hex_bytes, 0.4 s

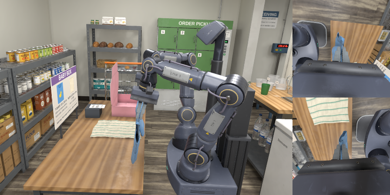R -14 359 1176, -21 98 1, 98 21 -1, 5. L -16 358 875, -21 98 1, -98 -21 0, 4. Base. Camera 666, 1 30 95, 100 -4 0

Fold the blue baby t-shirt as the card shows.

8008E77D9800800800F1980471B7D6800800800F158FF800800
